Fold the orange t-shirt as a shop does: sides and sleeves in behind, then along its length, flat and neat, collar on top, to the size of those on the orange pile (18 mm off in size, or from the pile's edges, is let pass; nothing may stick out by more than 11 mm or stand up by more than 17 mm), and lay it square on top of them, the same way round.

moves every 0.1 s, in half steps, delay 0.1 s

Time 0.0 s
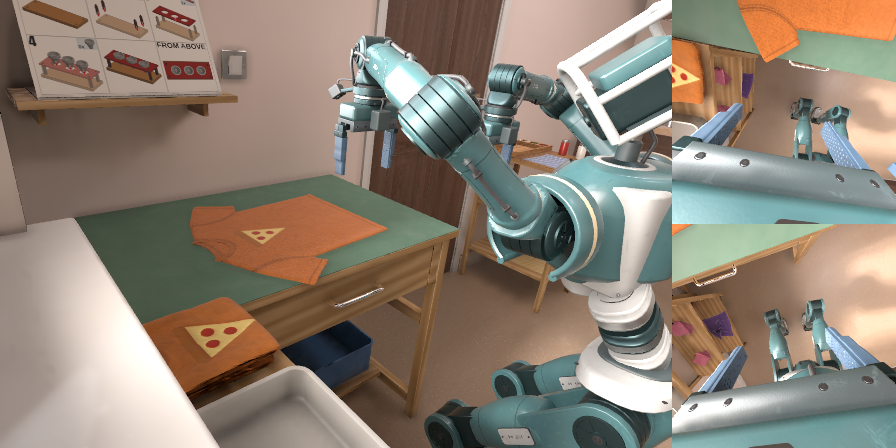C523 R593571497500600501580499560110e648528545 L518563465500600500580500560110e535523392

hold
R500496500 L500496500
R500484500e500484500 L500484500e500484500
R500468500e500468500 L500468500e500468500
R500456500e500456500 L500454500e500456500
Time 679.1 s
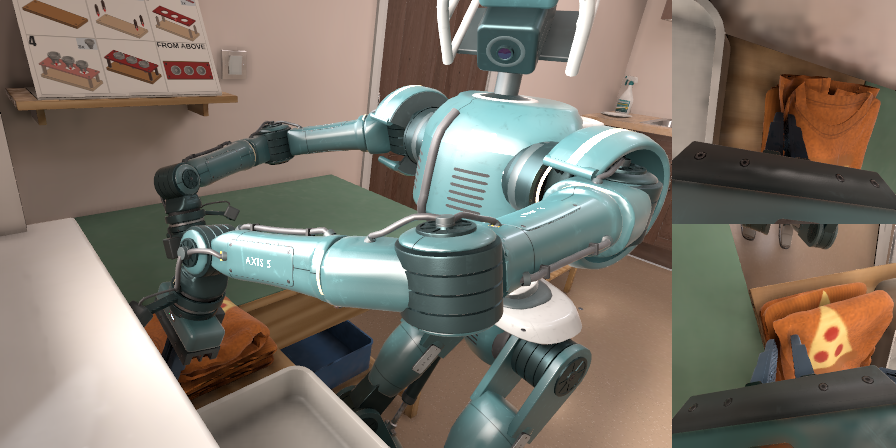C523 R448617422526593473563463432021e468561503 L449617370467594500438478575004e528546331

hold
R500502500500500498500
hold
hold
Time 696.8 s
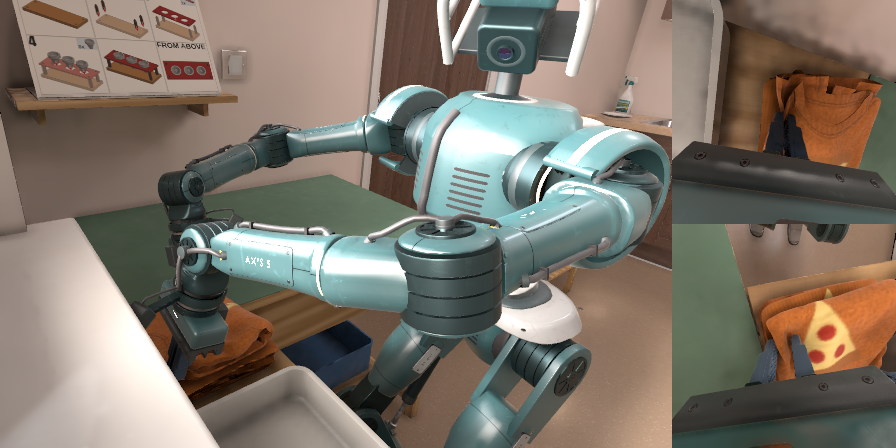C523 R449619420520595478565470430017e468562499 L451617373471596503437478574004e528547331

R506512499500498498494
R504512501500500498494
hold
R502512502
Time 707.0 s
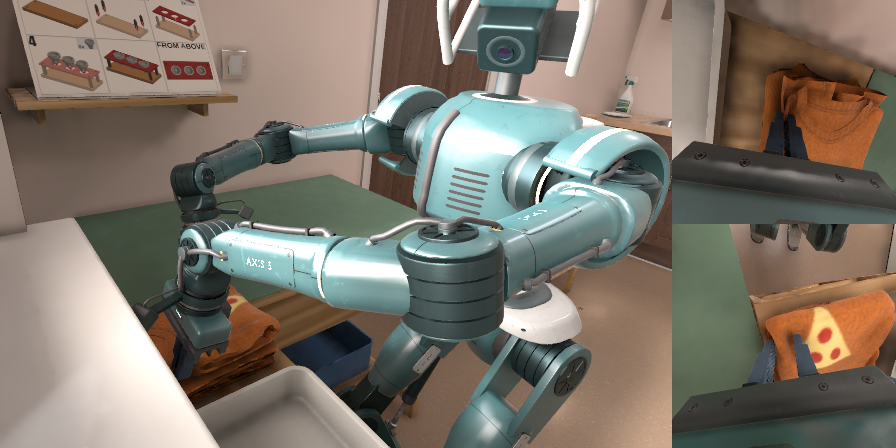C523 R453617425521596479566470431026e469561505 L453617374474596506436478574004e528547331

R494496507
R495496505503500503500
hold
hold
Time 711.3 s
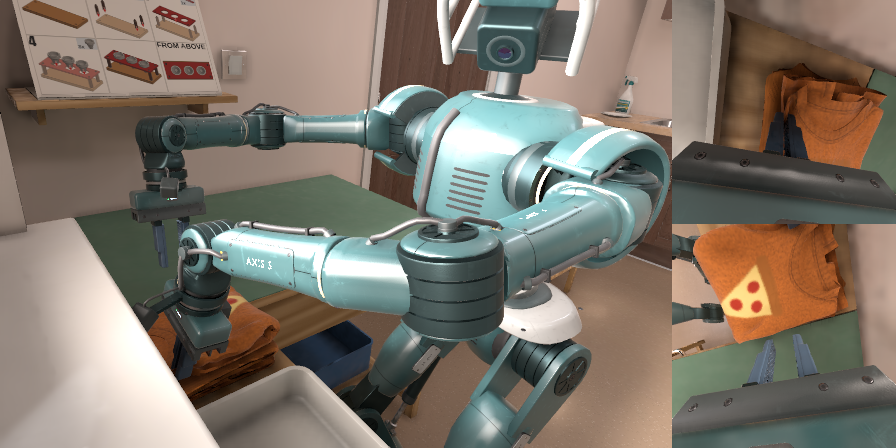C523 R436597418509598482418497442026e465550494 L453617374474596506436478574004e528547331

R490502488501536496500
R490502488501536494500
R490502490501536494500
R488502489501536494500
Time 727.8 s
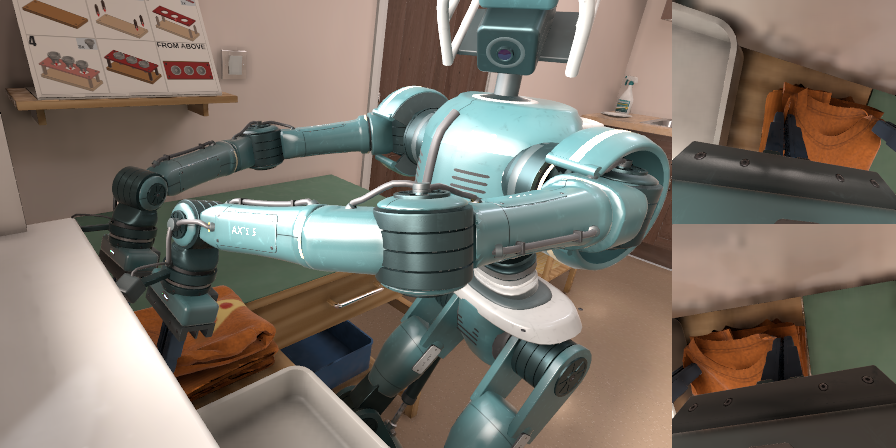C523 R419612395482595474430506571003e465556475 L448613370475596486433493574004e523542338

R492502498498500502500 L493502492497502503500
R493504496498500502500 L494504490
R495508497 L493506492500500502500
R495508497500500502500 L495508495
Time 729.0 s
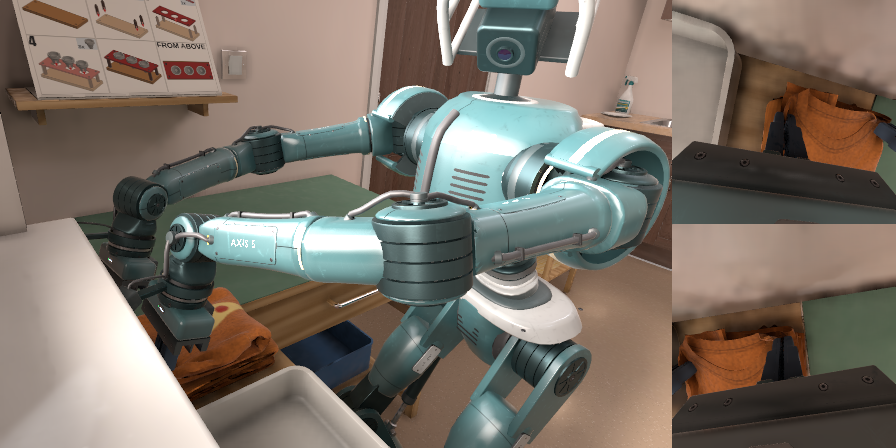C523 R417616394479594471430506571003e466559475 L447616367473595485434493575004e523544338

R500502500
hold
hold
hold
R500500500
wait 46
R498500498498500502500
R497500495 L500500500500498502500
R497500495498500502500
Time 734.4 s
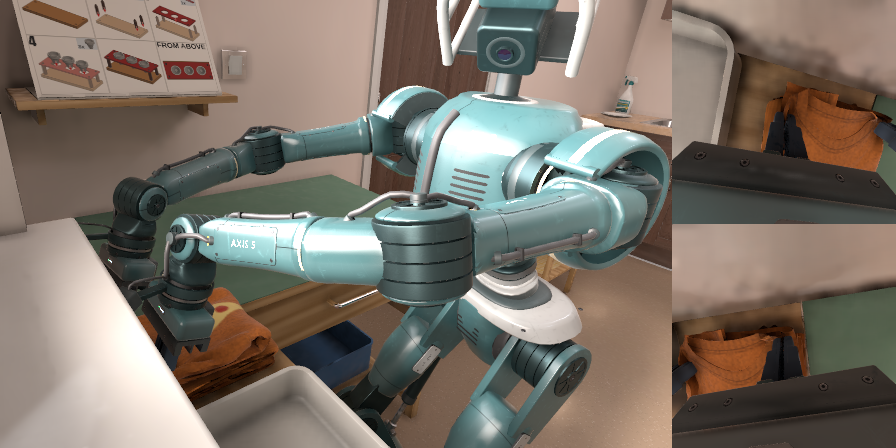C523 R417616394479593471430507571003e466559475 L447617367473595485434493575004e523544338

R497498495498500502500
R497498495497500503500
R497500495
R497500495498500502500
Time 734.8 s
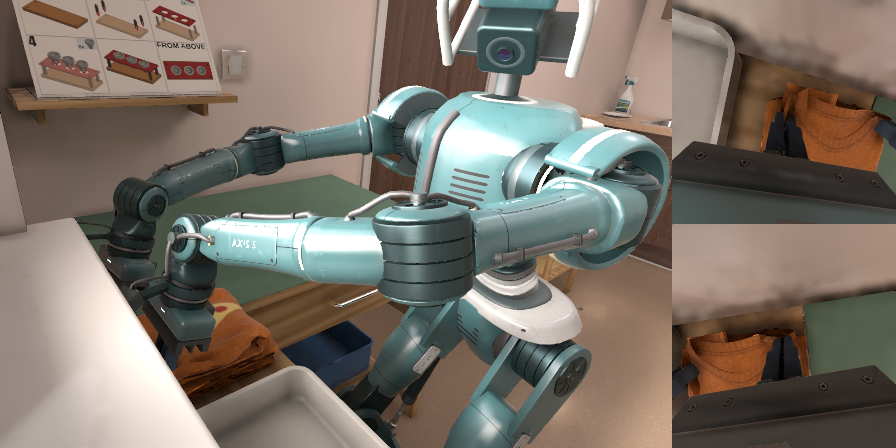C523 R417616393478592469430507571003e466559475 L447617367472595484433493574004e523544338

R497500495 L500498498
R498500498500500502500
L500500500
hold
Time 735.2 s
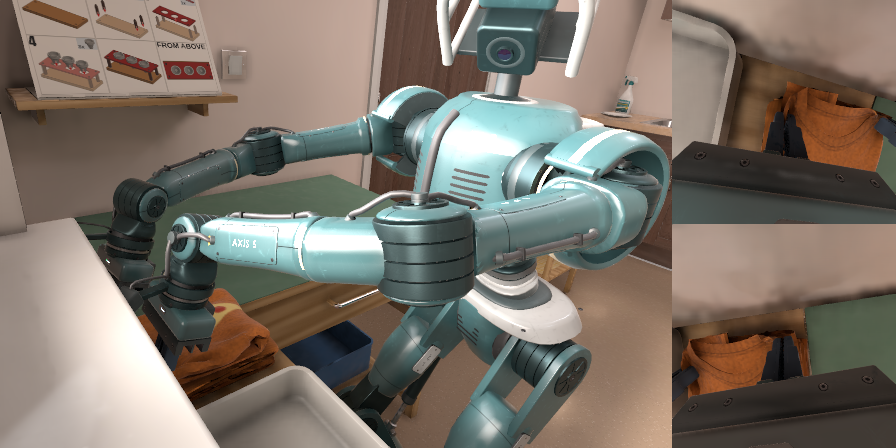C523 R416616392477592468430507571003e466559474 L447616367472595484433493574004e523544338

L500500500498500500500
L500500500
hold
hold
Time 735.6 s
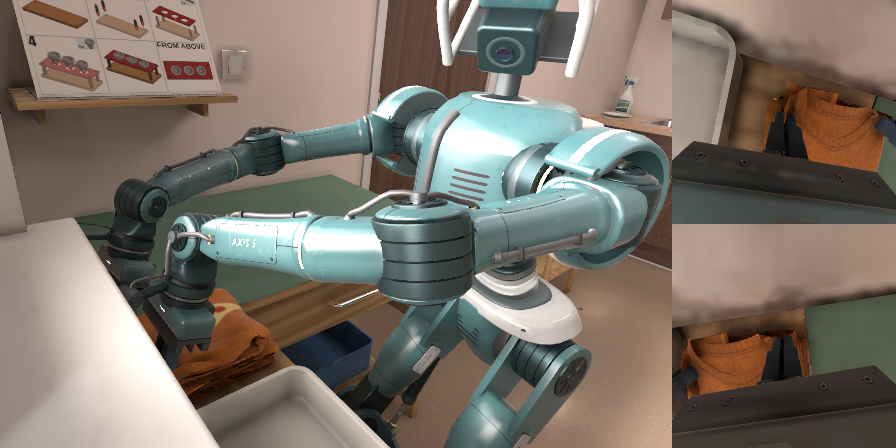C523 R416616392477592468430506571003e466559475 L447616367472595483433494574004e523544338

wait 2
R498500502498500500521 L502500498502500498520
R497500503 L505500497
R494500507 L505500495
R492500509 L508500493
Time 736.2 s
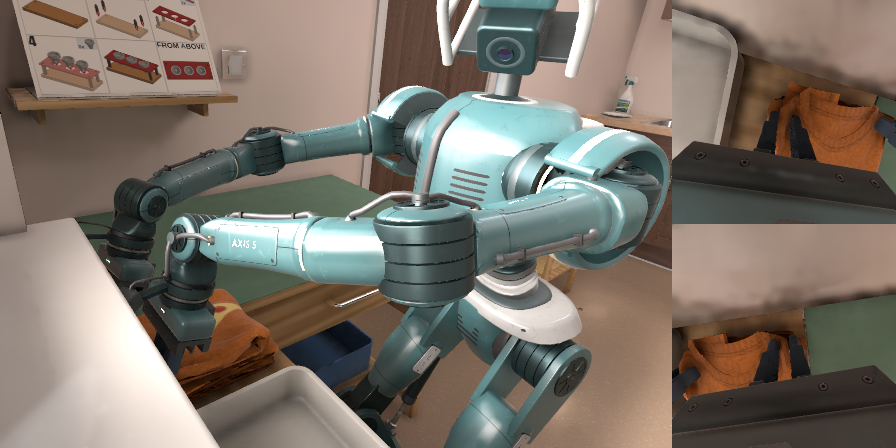C523 R416616393477592468430507571020e466559475 L447616367473595484433493574022e524544338

R492500509 L508500491
R492500509 L508500491
R492498509 L508498491
R492496510 L510498492
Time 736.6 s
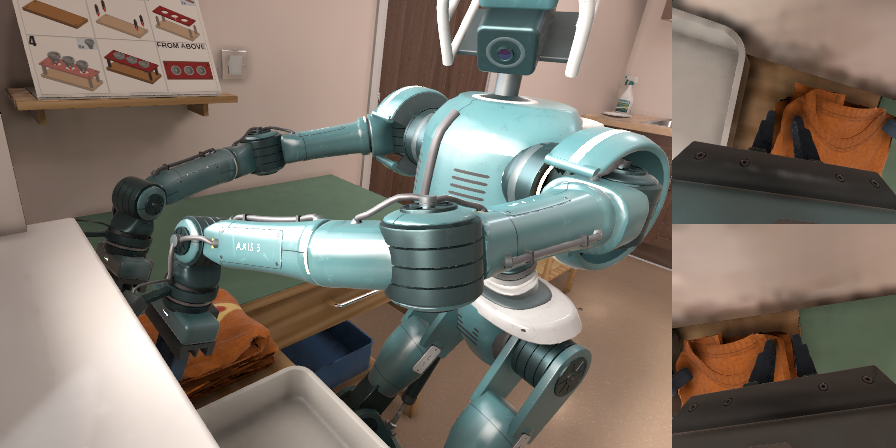C523 R414616395477592468430507571024e466559476 L449616365473595484433493574024e525544336

R494494509 L510496492
R496492509 L510494492
R498488508 L510488494
R500486508e498488510 L509484498
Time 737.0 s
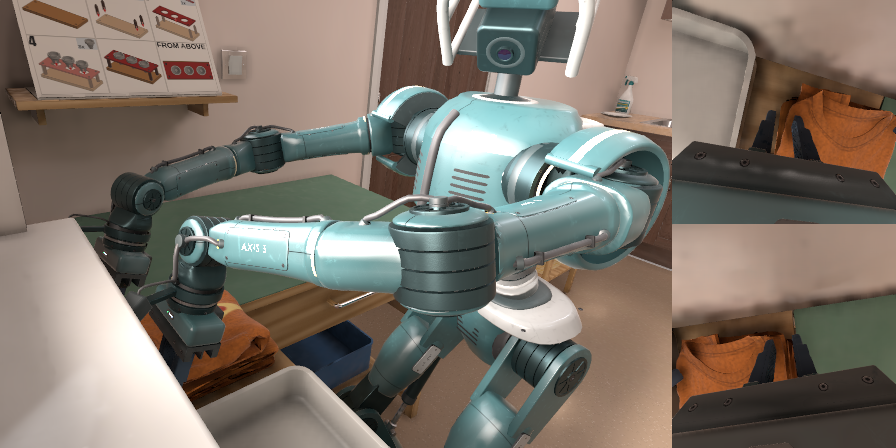C523 R413614397477592468430507571024e465559477 L451615363473595484433493574024e527543333

R501490506e498488508 L506488499
hold
hold
hold
hold
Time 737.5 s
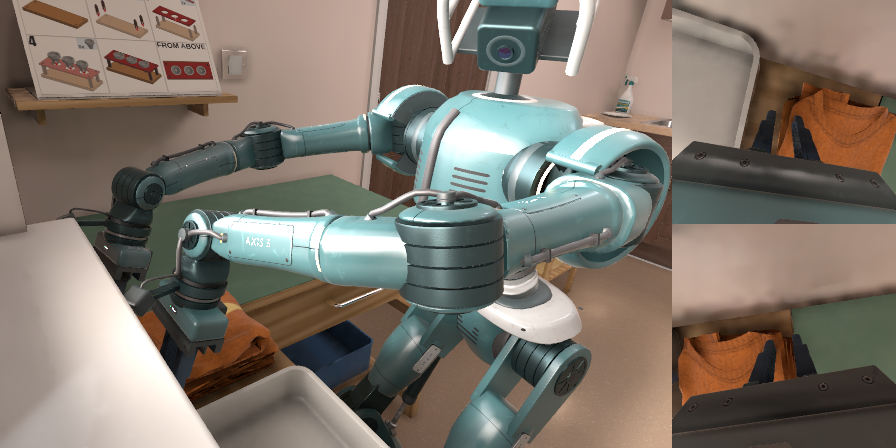C523 R413613398477592468430507571024e465557479 L452613363473595484433493574024e527541332

hold
R502496500502500500500 L500498502
R503492503504498501500 L502494502498502498500
R505488505504494501500 L503486505498506498500
R507484506504492501500 L505482505498508498500
R511480506506490499500 L507480508499510496500
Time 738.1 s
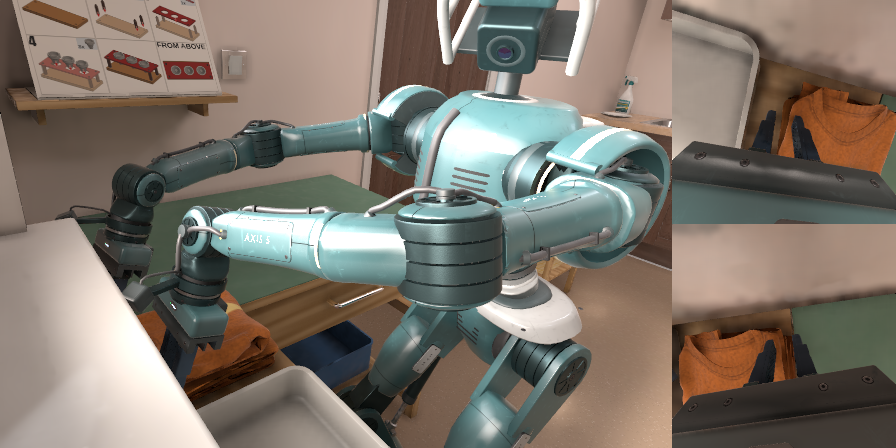C523 R414611398477592469428505569024e465556479 L452612364474595484435495576024e527541332

R512476509508488500500 L509478508499512494500
R512476511508488500500 L508476510497512493500
R512476511508488500500 L506476510497512493500e502480502
R514478509510488500500 L506478510497512493500e496480507
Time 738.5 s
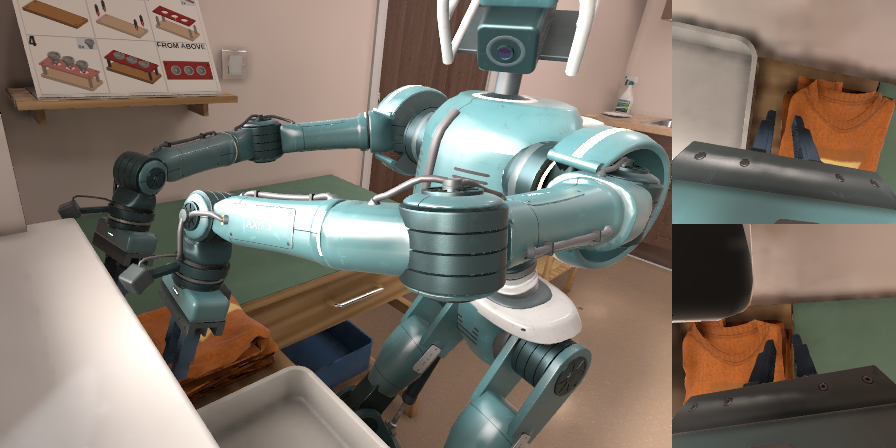C523 R416606400479594472423502564024e464554480 L454607365476596485441498581024e528538332

R514478509510488500500 L507480508497512493500
R512480509508488500500 L508480510499512496500
R512482509508488500500 L508480512499514496500
R512482509508482500500 L508482510497518493500
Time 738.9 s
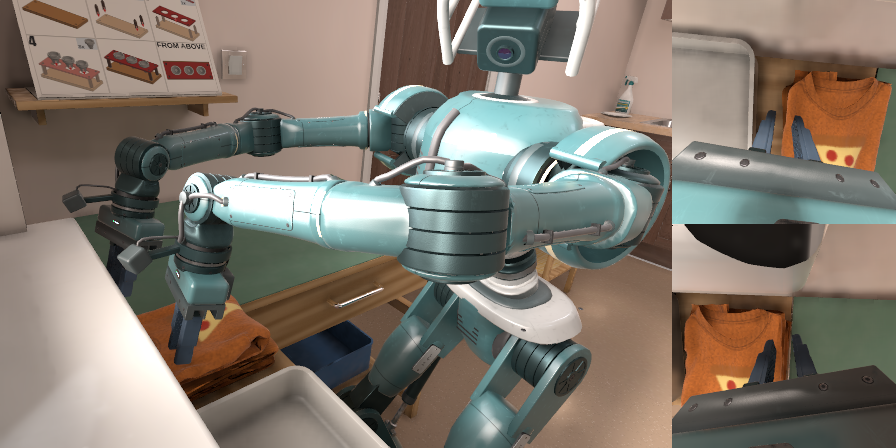C523 R419602402481595477418498557024e464551481 L455603367478597486448501586024e527535333

R512482509508476502500 L508484510497524493500
R512484509508472502500 L508484510499528494500
R512484509508470500500 L508484510500530492500
R512484509508468500500 L506484510500532492500
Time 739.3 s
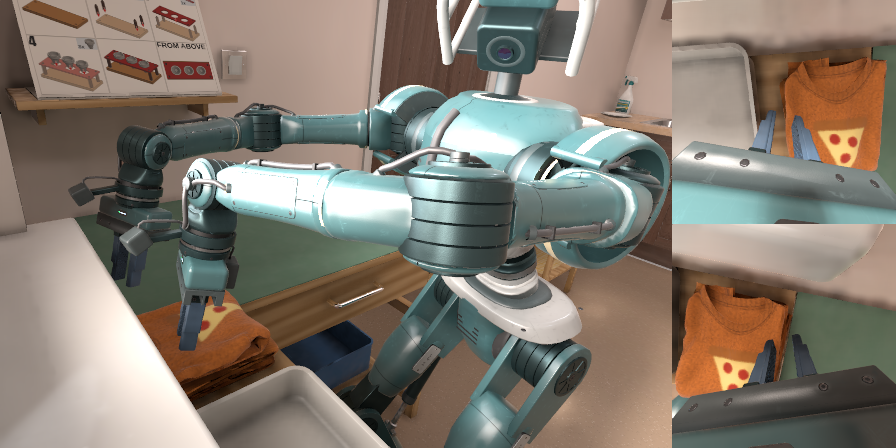C523 R422598404484597480410494542024e464549482 L457599369480597488463504593024e528533333

R512484509506468501500 L506486511499534494500
R514484509506468501500e499486506 L508486510497532493500
R512484509508466500500e500482502 L508486510497532493500
R512486509508466500500 L508486512500532492500e499490504
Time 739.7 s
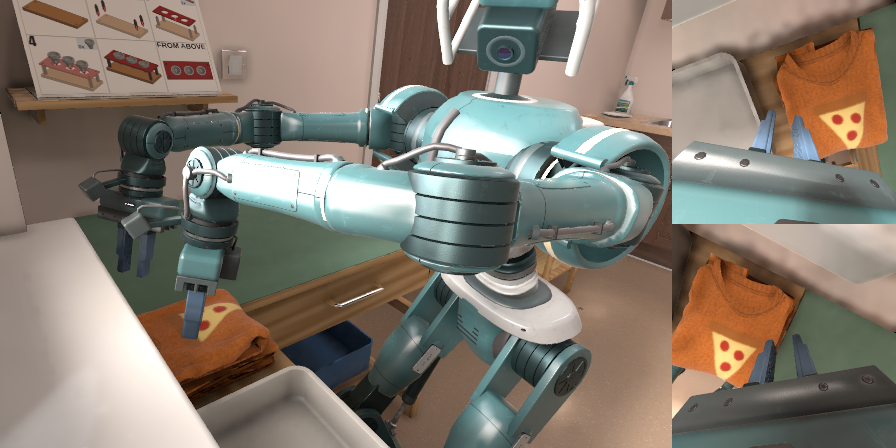C523 R424595406488598481402492520024e464546483 L459596372483598491487507599024e528532333

R512488509508468500500 L508486510500532492500
R514486509508468500500 L508484510499532494500
R515488507508468500500 L508488512499534494500
R513486507506468501500 L508488512499534494500
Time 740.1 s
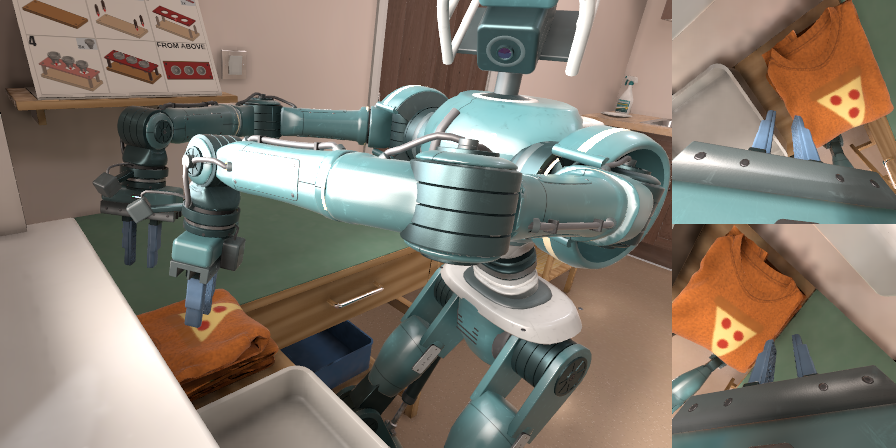C523 R427592408493599485400492495024e464544483 L460593374486599494511508599024e528531333

R513488507506466501500 L508488512498532491500
R512488509508466502500 L508488512498532491500
R514490509508468500500 L508490512499532494500
R514490509508468500500 L508490512499532494500
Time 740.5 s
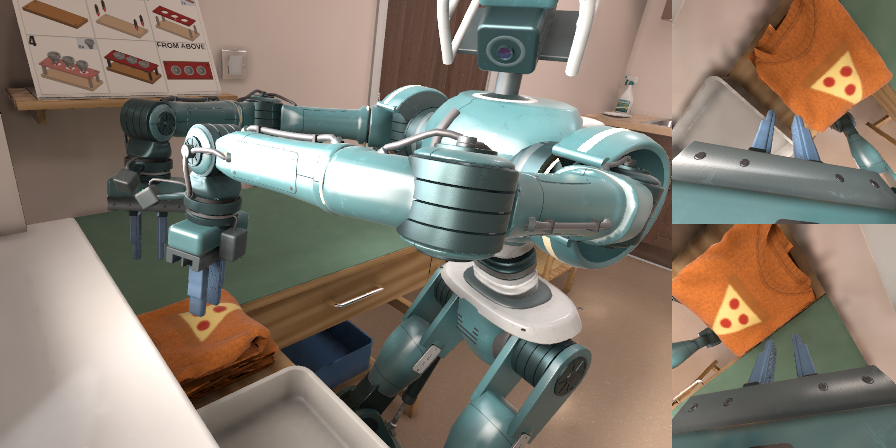C523 R430589409495599489405492470024e464542483 L462590376490599496535507593024e527530334

R513490507508468500500 L508492512499532494500
R513492507508468502500 L507492514500532492500e496492509
R513492507506468501500 L508492512500532492500
R510494508506472499500 L506492510499528494500
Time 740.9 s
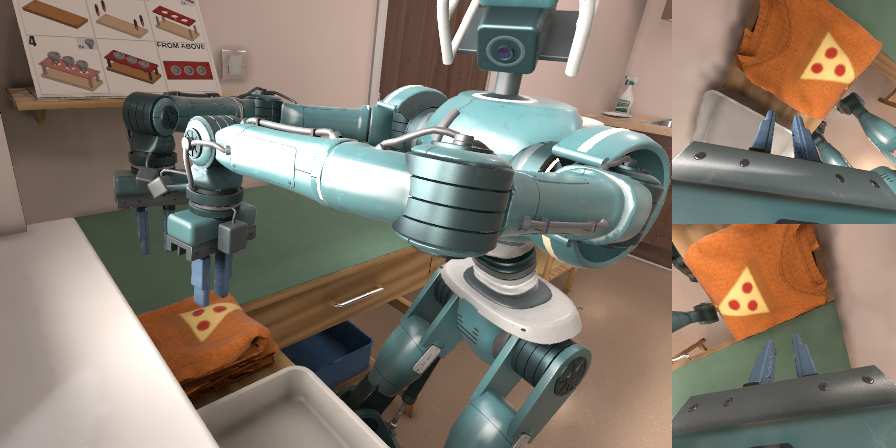C523 R433587411497600494415494448024e464541483 L464588379494600498557505582024e527530335

R509496508506478499500 L506496510499524496500
R507498504504482501500 L505498507499518496500
R505498503502488500500 L503498505498512498500
R502498502502494500500
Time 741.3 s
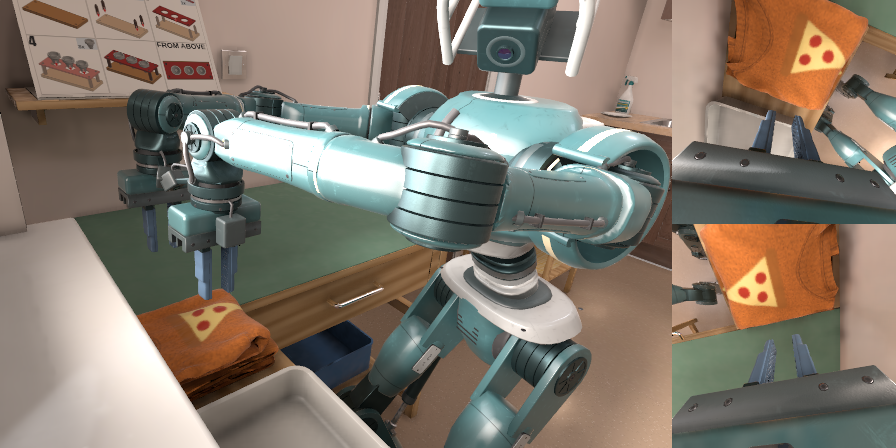C523 R435586412497600497425496434024e464541483 L465587381497600498571504571024e526529337

L500500500500502500500
hold
hold
L502502500502496500510
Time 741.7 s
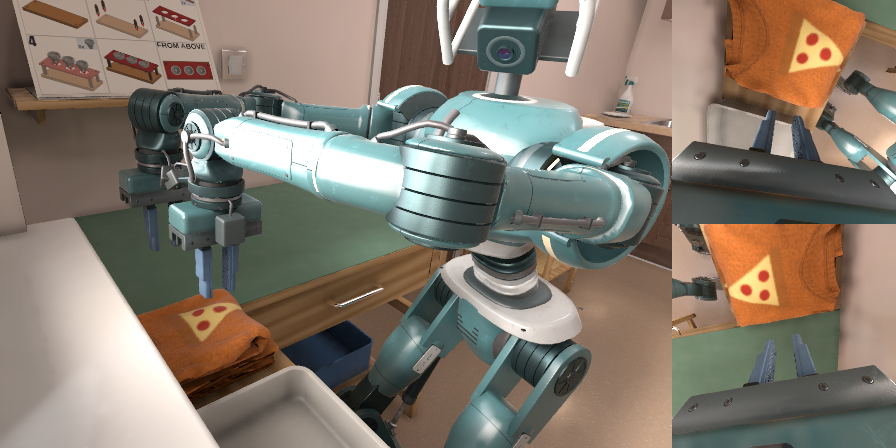C523 R435586413497600498427497432024e464540483 L465587381498600497573504569024e526529337

L504504501502490500500
L503506503504484501500
L505510505503480503500
L507512506505474503500
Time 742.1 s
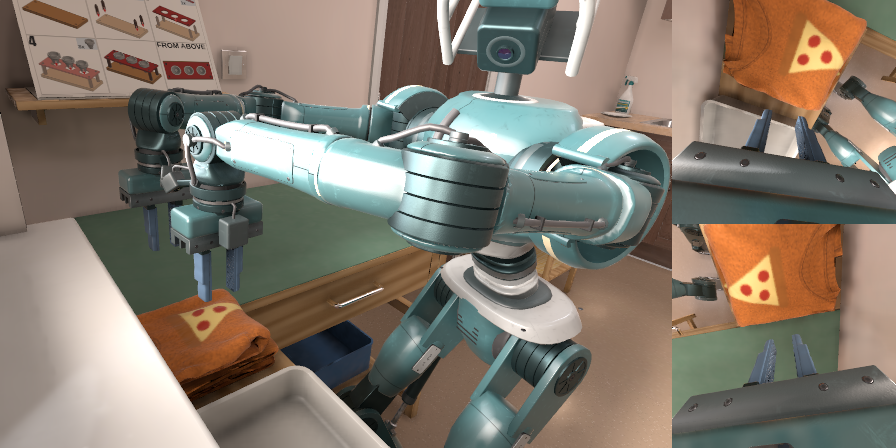C523 R435586413497600498427497432024e464540483 L465588382497600499567502575034e526530336

L509514504505470503500
L507514506508468502500
L507516506508468502500e509504488
L509514506507468504500e509500488
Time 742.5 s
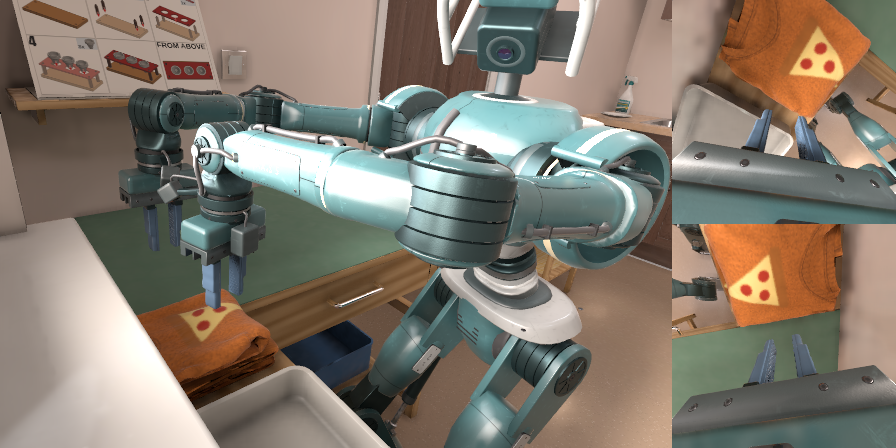C523 R435586413497600498427497432024e464540483 L467591383495600503549500587034e527532334

L509514504505468503500
L507514504508468502500
L507516506508470502500
L507514506507468504500
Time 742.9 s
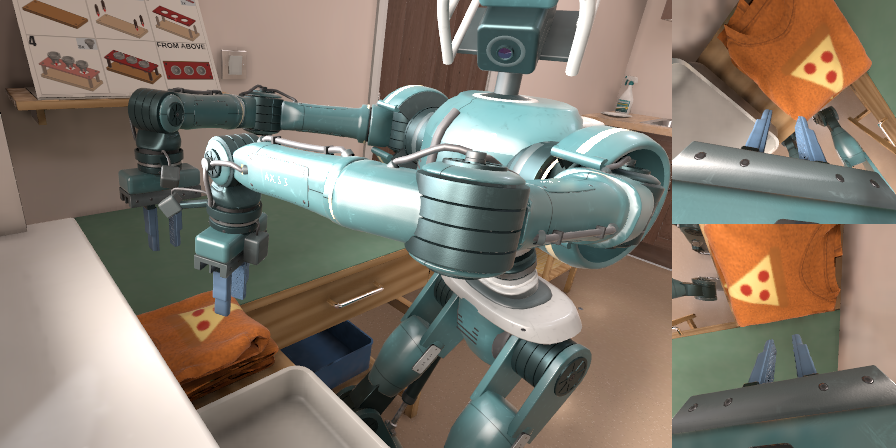C523 R435586413497600498427497432024e464540483 L469594384492599507527495596034e529533331

L507514506505468503500
L507514506508470502500
L507516506508472500500
L505514503508472500500e506504493
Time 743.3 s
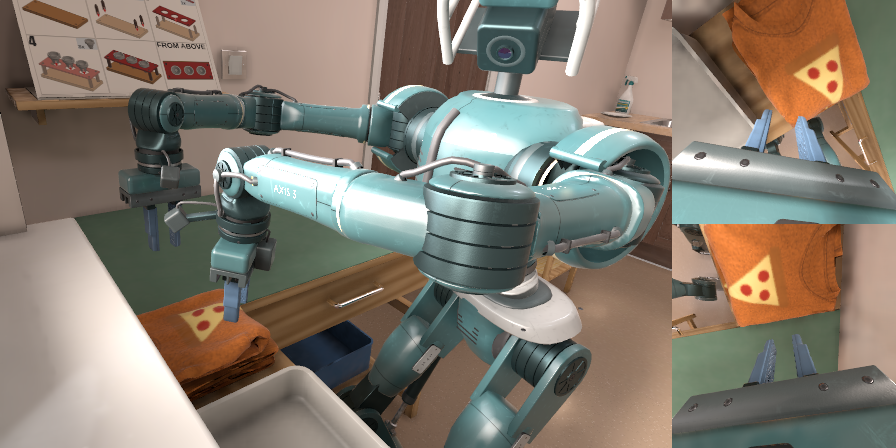C523 R435586413497600498427497432024e464540483 L471597385489599510505490599034e531534329

L505514505508472500500e506502493
L505512505508472500500
L507514506509472498500
L507514506509472498500
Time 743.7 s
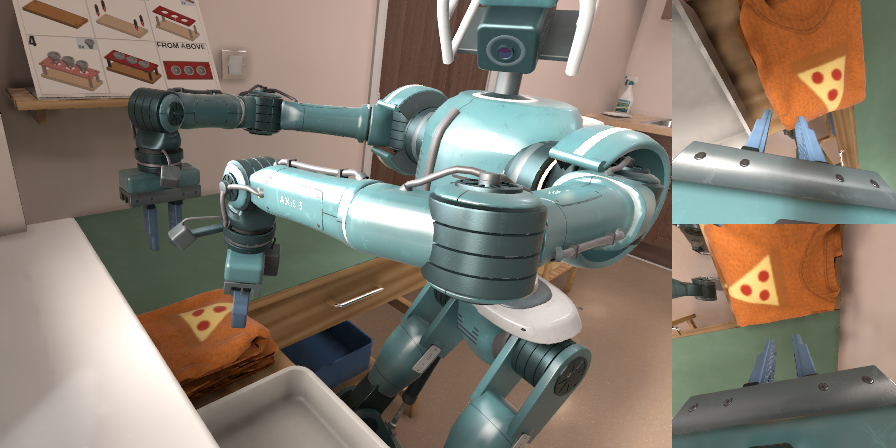C523 R435586413497600498427497432024e464540483 L472600386487598513484485597034e532536327

L505514505508472500500
L503514505508472500500
L505514505508472500500
L505514507508472500500
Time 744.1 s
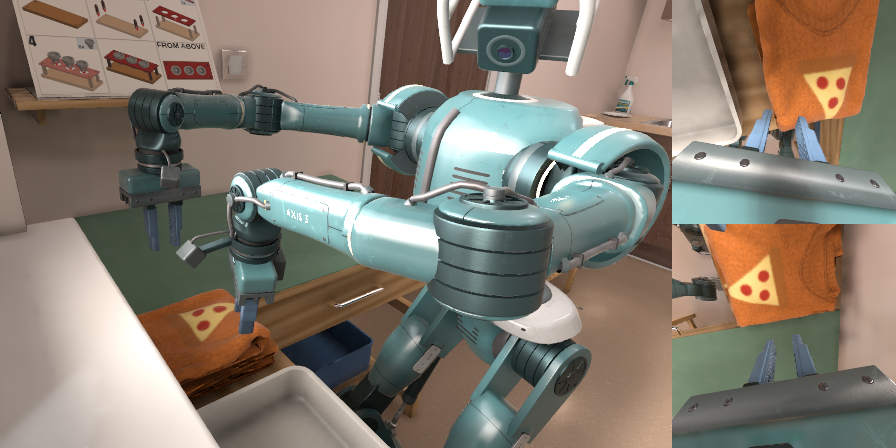C523 R435586413497600498427497432024e464540483 L473603387485597517464479591034e533538326

L505514505509472498500
L505514505509472498500e505502495
Re500496500 L503514505508474500500
L501510504508476500500
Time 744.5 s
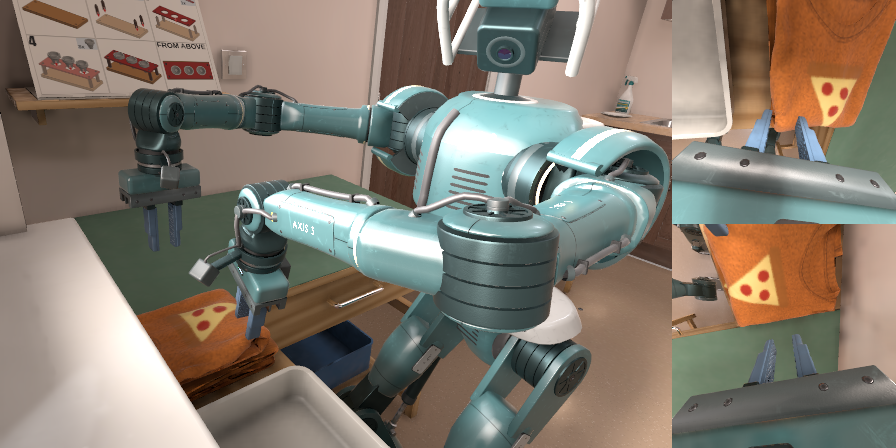C523 R435586413497600498427497432024e464540483 L474606389483597519446474580034e534540324

L503510505506480499500
L503508505504486499500
L502504502504490501500
L500502500502494500500
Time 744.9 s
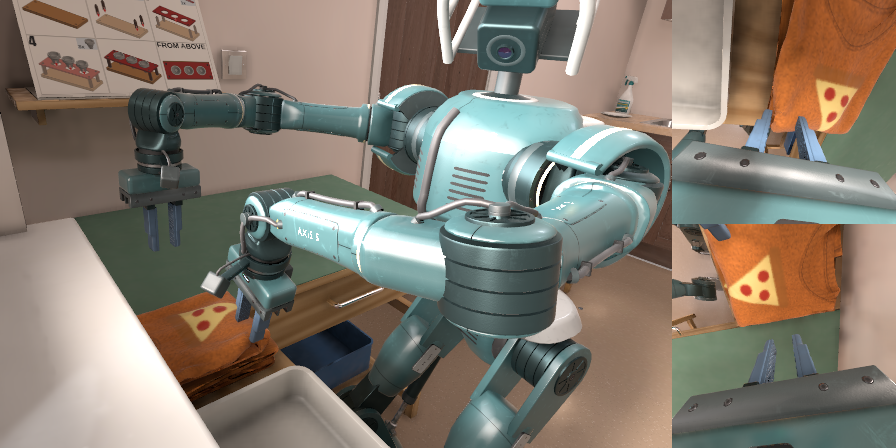C523 R435586413497600498427497432024e464540483 L474608389481596521436471571034e535540324

hold
hold
hold
L500502500
L500504500
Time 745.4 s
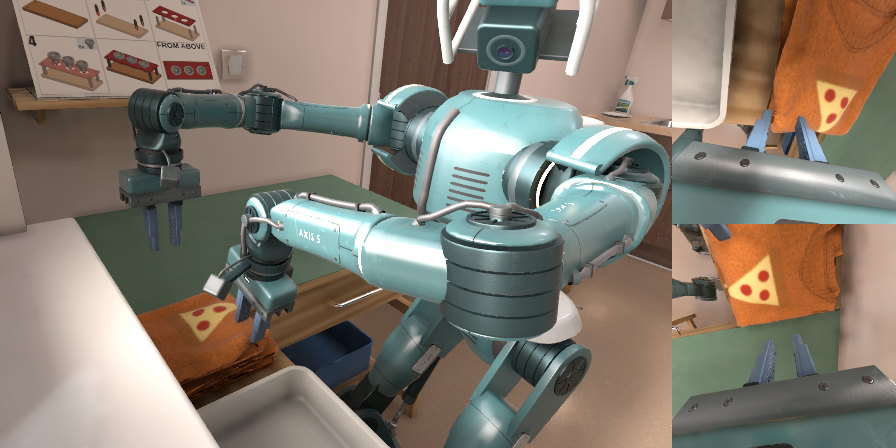C523 R435586413497600498427497432024e464540483 L474608389480596521434471570034e535541323

L500508500
L500510500
L500512500
L500512500
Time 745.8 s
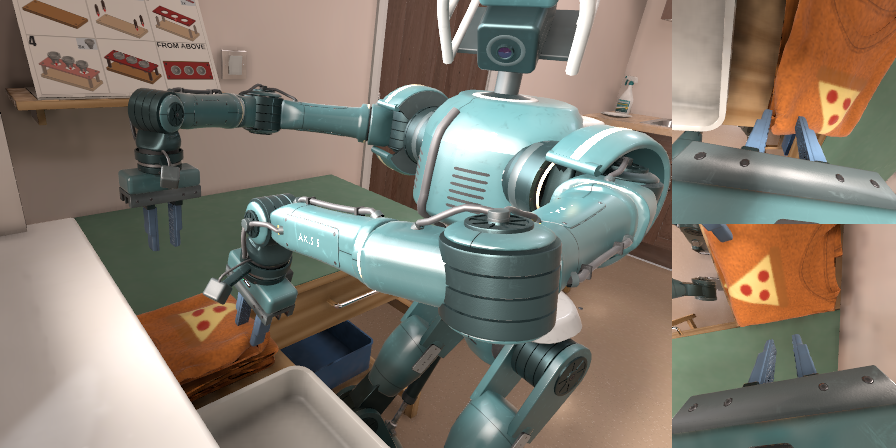C523 R435586413497600498427497432024e464540483 L474610389480596521434471570034e535541324

L500512500
L500512500
L500512500
L500512500
